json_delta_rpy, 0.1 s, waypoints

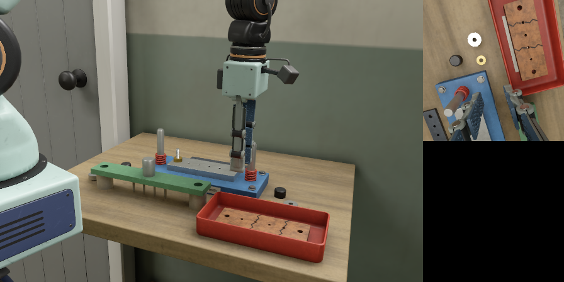R 435 -118 99, 0 0 -100, -95 -31 0, 36. Base. Camera -134 -499 355, 74 59 -31, 63 -77 3

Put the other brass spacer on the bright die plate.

{"arm": {"position": {"x": 18.6, "y": -27.3, "z": -21.8}, "rotation": {"roll": -0.6, "pitch": -0.1, "yaw": -0.2}}, "base": {"forward": -0.3, "left": 0.0, "turn_left": 0.0}}
